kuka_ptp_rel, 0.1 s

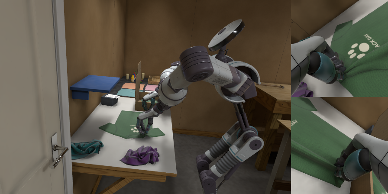R joints 100 58 -95 134 34 -76 85, 581 -155 884, 0 1 -100, 100 0 0, 0, tips 21 47 154, 31 64 155, 7 62 154. L joints -35 133 32 135 31 -56 111, 581 200 884, 1 0 -100, -100 -1 -1, 0, tips 20 -47 154, 33 -61 154, 6 -65 155. Torso joints 451. Base. Camera 532 1383 1509, 5 -95 -32, -99 -7 7

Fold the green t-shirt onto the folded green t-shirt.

R: PTP_REL {A1 0.88, A2 0.00, A3 -0.01, A4 0.47, A5 0.87, A6 -0.47, A7 0.09}
L: PTP_REL {A1 0.93, A2 -0.20, A3 -0.11, A4 0.46, A5 0.82, A6 0.00, A7 -0.45}
